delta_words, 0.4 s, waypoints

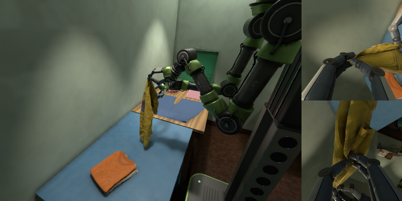R 40 383 821, -50 24 -83, 82 44 -36, 0, tips 0 -8 146, 12 2 147, -12 4 148. L 6 246 764, -86 31 41, 35 93 3, 0, tips 0 4 143, 12 -1 145, -12 -2 146. Base. Camera 742, 1 46 89, 100 -2 0

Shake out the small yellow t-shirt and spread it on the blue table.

R right 5 up 25 away 25 tipaway 10 ccw 1 tipleft 2t500529482i500477487m500475486 L up 1 tipaway 0t500478487i500518490m500520489 B500500500
